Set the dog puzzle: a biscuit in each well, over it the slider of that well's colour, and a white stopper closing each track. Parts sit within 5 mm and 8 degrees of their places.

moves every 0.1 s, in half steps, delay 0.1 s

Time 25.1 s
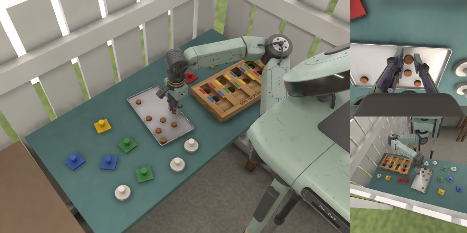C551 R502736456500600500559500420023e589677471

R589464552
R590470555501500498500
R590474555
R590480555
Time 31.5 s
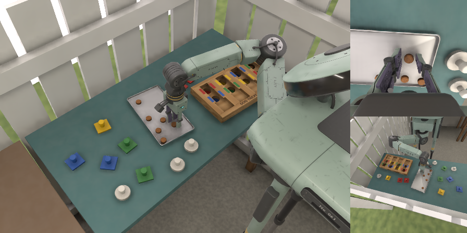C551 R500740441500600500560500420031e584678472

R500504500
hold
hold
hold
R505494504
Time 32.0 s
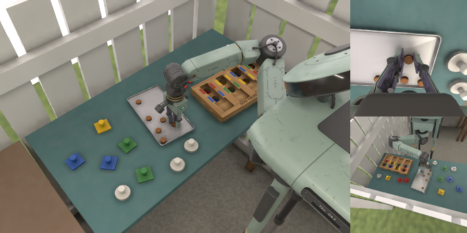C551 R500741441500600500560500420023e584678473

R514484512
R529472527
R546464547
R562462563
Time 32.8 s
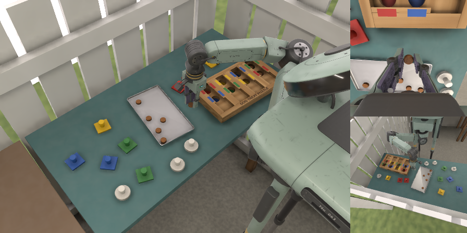C551 R519729460500600500560500420023e606679468

R577482576
R577490576
R576496577e555500466
R576500577e552484460
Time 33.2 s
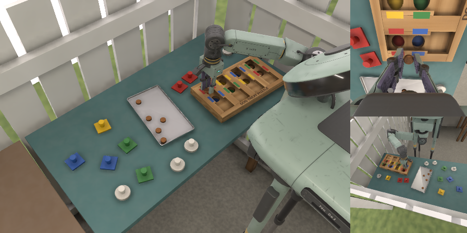C551 R537726478500600500560500420023e624683460

R579502577e547492464
R579504577
R577510576
R574512576
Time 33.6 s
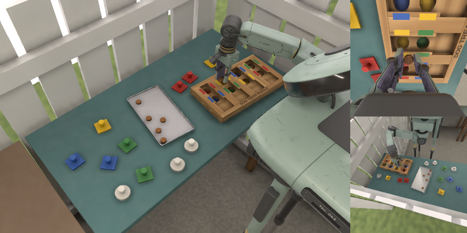C551 R553727494500600499560500420023e632684454

R577516576e521500481
R568518568e513482482
R559518558
R537516537
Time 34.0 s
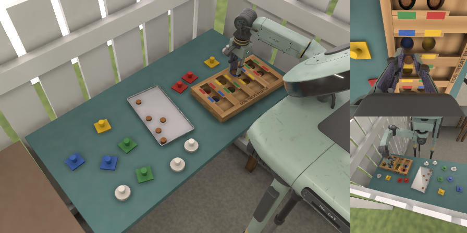C551 R567730507500600499560500420023e636684451

R517516520
R505512507
hold
hold
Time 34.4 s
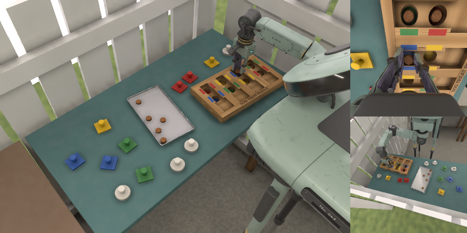C551 R571733511500600500560500420023e637685450

hold
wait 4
R500500500500500500509
hold
hold
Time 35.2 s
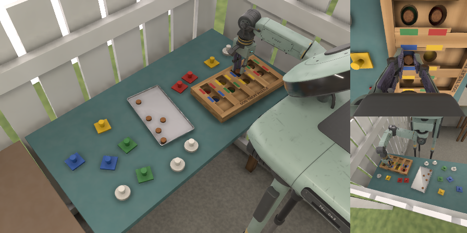C551 R571733511500600500560500420024e637685450

hold
hold
hold
R495496496
R486490488
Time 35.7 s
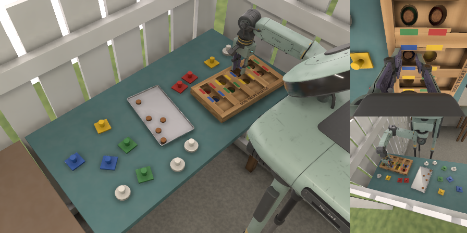C551 R571733511500600500560500420032e637685450

R468484476
R448482459
R430482446
R418484436
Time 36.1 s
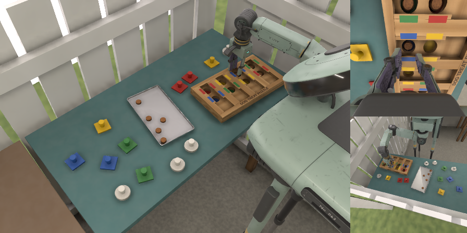C551 R563730504500600500560500420032e634682452

R415488433
R411492432
R412496433
R413498432
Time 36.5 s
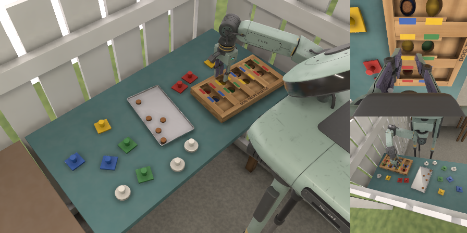C551 R547727492500600501560500420032e628679455

R413502432
R415504433
R415506433
R412508431e428508539
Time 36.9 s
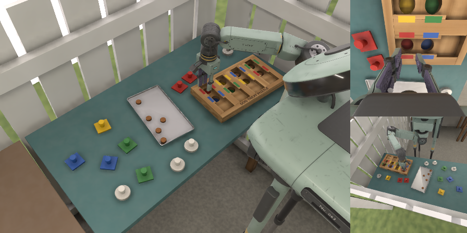C551 R527728476501600500560500420032e613674462

R413512432e422516539
R412514433
R412514433
R413516432e407510526
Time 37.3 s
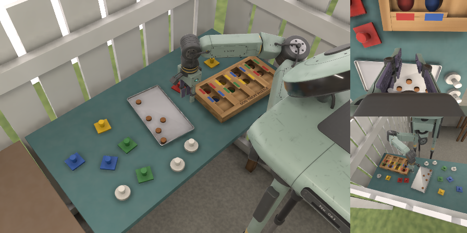C551 R511730464501600500560500420032e600675468

R418516436e409528527
R429516445e419522518
R445512456500500503500
R462510471
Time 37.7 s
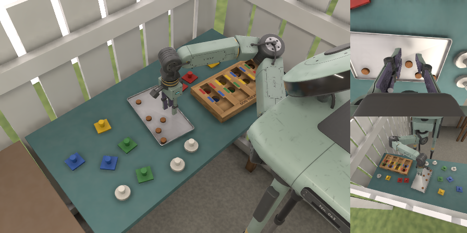C551 R492734449501600500560500420032e577678473

R480506486
hold
R498500499
R500500500
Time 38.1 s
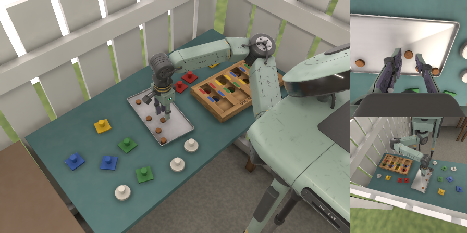C551 R488735446500600500560500420032e575678473

hold
R500508500
R500522500
R500530500
R500528500
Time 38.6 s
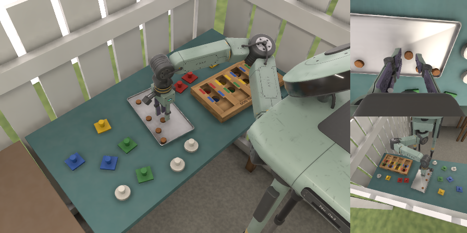C551 R488737446500600500560500420032e575678473

R500518500500500500490
R500510500
hold
hold
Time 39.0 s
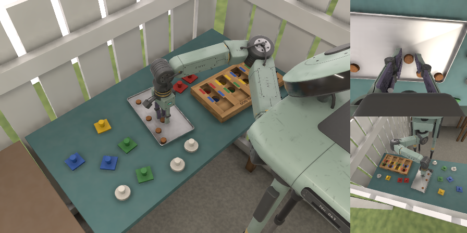C551 R488741446500600500560500420027e575680474

hold
hold
R510494506
R527484515
R551472530
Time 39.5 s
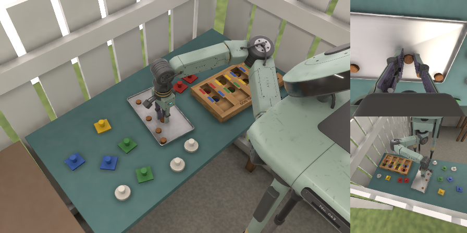C551 R490740447500600500560500420023e578680474

R575466545
R591464553
R595466555
R595468555
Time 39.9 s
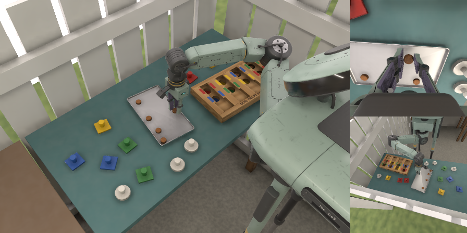C551 R503734455499600500560501420023e592679472

R596472557
R594478556
R594484556
R597488556
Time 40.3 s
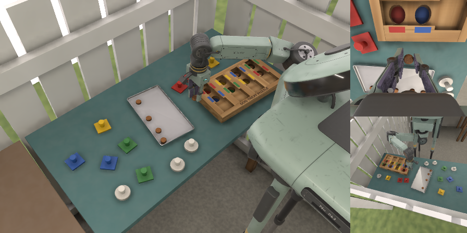C551 R525728468499600500560501420023e617682464

R597492556500502497500e575490448
R594496556e569484446
R596500557e563500451
R593506555e555514457
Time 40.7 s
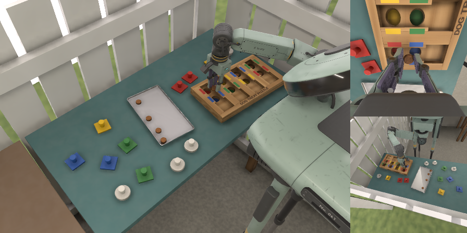C551 R543726478499600500559500420023e629682455

R597508556e552494447
R594510556e544490451
R597512556e539508460
R586518550e533522470
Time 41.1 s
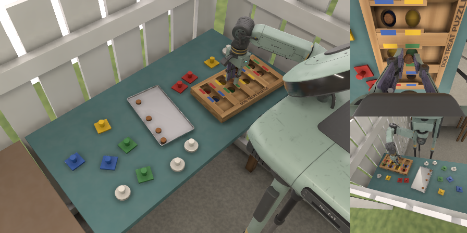C551 R566728491500600500559500420023e642683444

R569520540e522518480
R545520528
R524516515
R509510505
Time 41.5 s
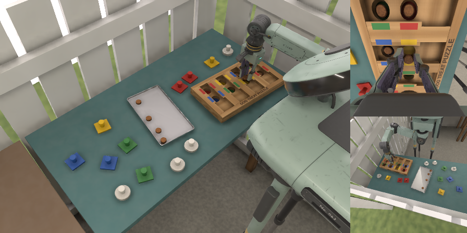C551 R578731498499600500559500420023e646686441

R502504501
R500502500
hold
hold
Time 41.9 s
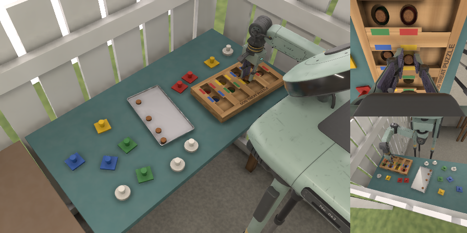C551 R579733499500600500559500420023e646687440

R500500500500500500509
hold
hold
hold
R494496498
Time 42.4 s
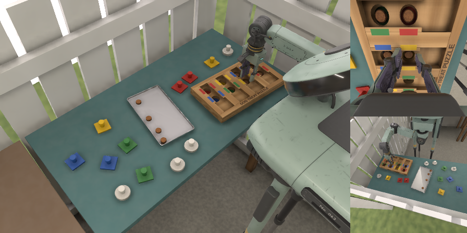C551 R579733499500600500559500420032e646687440

R485490493
R465484483
R438482471
R417482461
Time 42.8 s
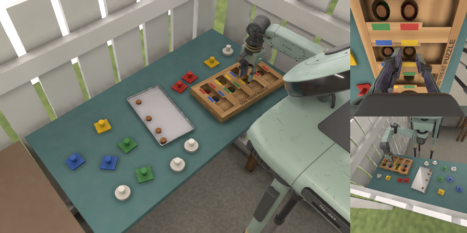C551 R574731497500600500559500420032e643685443

R405486454
R402490451
R401494453
R399496452
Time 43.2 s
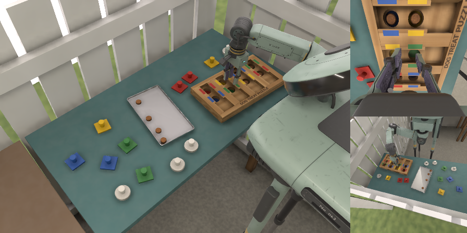C551 R554728487500600500559500420032e634680451

R398498450
R399502452
R403504454
R404506453
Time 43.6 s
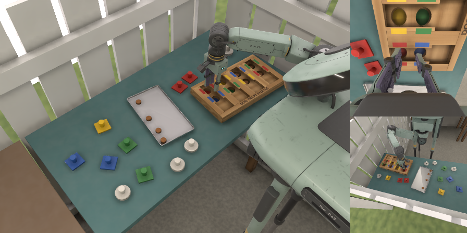C551 R533728477501600500559500420032e619675460

R401506453e415498541
R401508453e410516544
R401512453e407514539
R402512451
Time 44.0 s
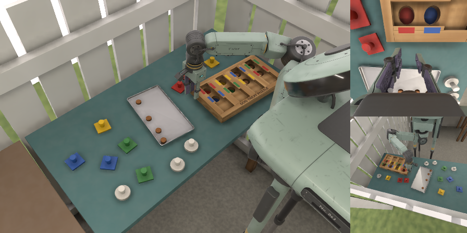C551 R515729468501600500559500419032e604675467

R398512450
R399514452
R401514453
R407512455
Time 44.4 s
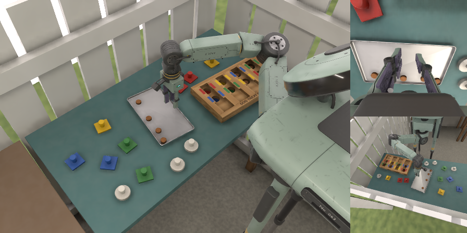C551 R491732457501600500559499420032e577674472

R419510460
R435508468
R457506479
R478504489
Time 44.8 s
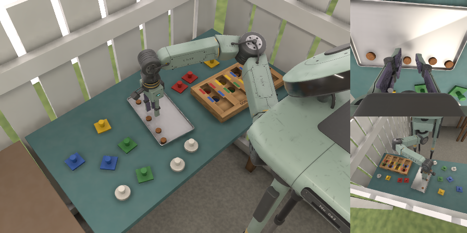C551 R476734449501600500559499420032e562675471

R493502496500500503500
hold
hold
hold
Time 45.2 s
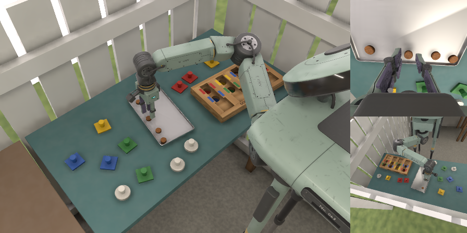C551 R474735448500600500559500420032e562675471

R499514502
R499528502
R500532500
R500524500500500500490
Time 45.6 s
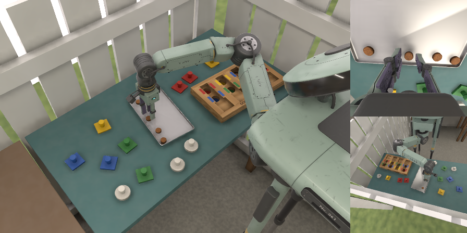C551 R474738449500600500559500420032e561676471

R502514501
hold
hold
hold
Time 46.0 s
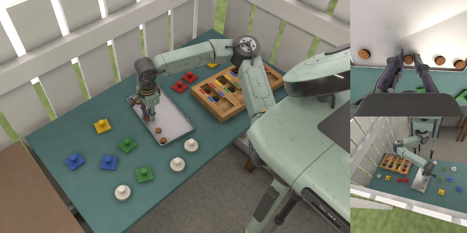C551 R474741449500600500559500420023e561678472

hold
R502500501
R518494510
R536486523
R563478540
R581476550
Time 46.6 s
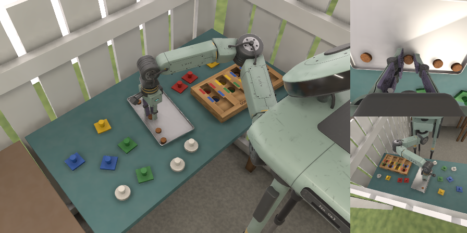C551 R478740451500600500559500420023e566677472

R593472558
R594472556
R594472559
R593472558
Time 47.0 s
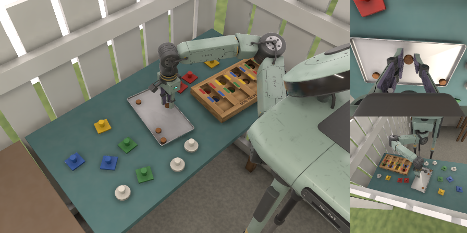C551 R496734462499600500559501420023e586676472

R593476558
R593480558500500497500
R593484558
R593488558
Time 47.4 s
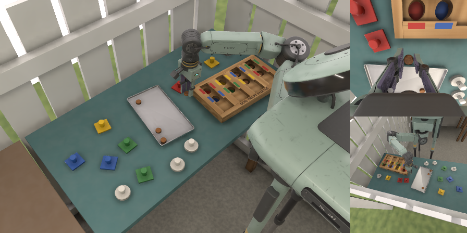C551 R515729474499600500559501420023e605677467

R594496559
R594502559
R593508558
R588514554
